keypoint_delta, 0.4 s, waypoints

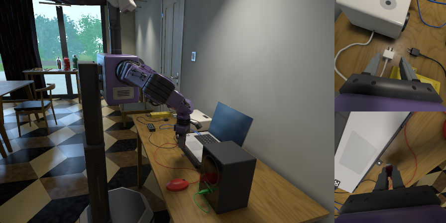R 95 494 928, -1 100 0, -39 0 -92, 16. L 69 508 1612, 28 79 -54, -88 0 -47, 54. Base. Camera 585, 1 31 95, 100 -3 0

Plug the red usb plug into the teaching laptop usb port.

R561477425478500485522500515 L500500500 B500500500
